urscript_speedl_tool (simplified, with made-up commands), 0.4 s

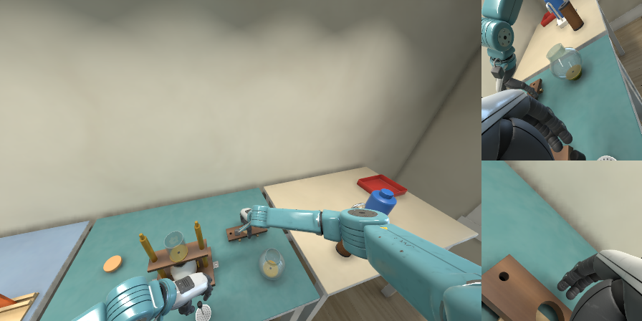R 26 647 457, 0 100 0, -27 0 96, 70, tips 16 5 124, 21 90 126, 4 89 125. L -120 578 173, 0 100 0, -70 0 -71, 27, tips 15 -26 124, 21 -67 125, 4 -68 125. Base. Camera 686, 0 53 85, 100 0 0

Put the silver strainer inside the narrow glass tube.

right: speedl(in_tool([0.000, 0.001, 0.030, 0.00, -0.01, 0.01]), a=5)
right: rq_move(112)
right: set_thumb([-0.001, 0.022, 0.000])
right: set_index([0.000, -0.022, 0.000])
right: set_middle([0.000, -0.024, 0.000])
left: speedl(in_tool([-0.001, 0.000, 0.030, 0.00, 0.00, 0.00]), a=5)
left: rq_move(209)
left: set_thumb([0.000, -0.008, 0.001])
left: set_index([0.000, 0.011, 0.000])
left: set_middle([0.000, 0.016, 0.001])
set_base([0.000, 0.000, 0.000])
